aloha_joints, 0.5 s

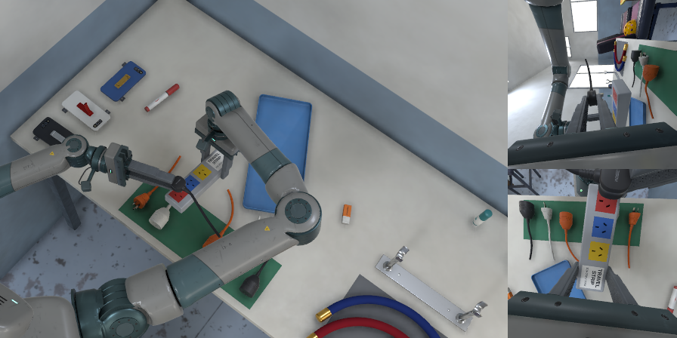R joints -35 103 32 103 104 -90 -103, 451 -561 150, -14 5 -99, 83 55 -9, 62. L joints 67 -12 -81 71 -25 44 10, 399 -421 232, -56 -82 6, -14 2 -99, 21. Torso joints 652. Camera -221 -284 1699, 37 -22 -90, -28 -95 12
[1.168, -0.202, -1.421, 1.238, -0.440, 0.776, 0.166, 0.16, -0.611, 1.791, 0.557, 1.804, 1.823, -1.578, -1.804, 0.48, 0.652]

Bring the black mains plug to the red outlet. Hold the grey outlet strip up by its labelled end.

[1.140, -0.214, -1.413, 1.198, -0.442, 0.818, 0.124, 0.00, -0.612, 1.791, 0.557, 1.802, 1.827, -1.579, -1.804, 0.40, 0.652]
